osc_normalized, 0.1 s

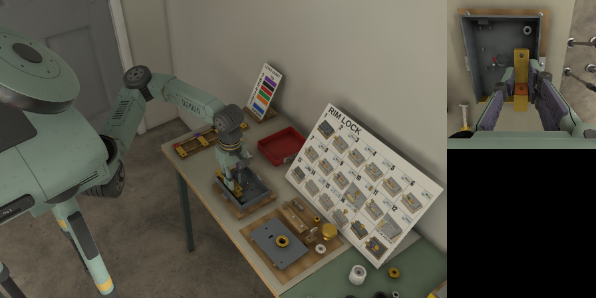R 583 -157 72, -2 -12 -99, -99 10 1, 21. Base. Camera 21 -814 1106, 43 55 -72, 77 -63 -1

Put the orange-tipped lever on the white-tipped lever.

[0.000, 0.000, 0.000, 0.000, 0.000, 0.000, 0.80, 0.000, 0.000, 0.000]
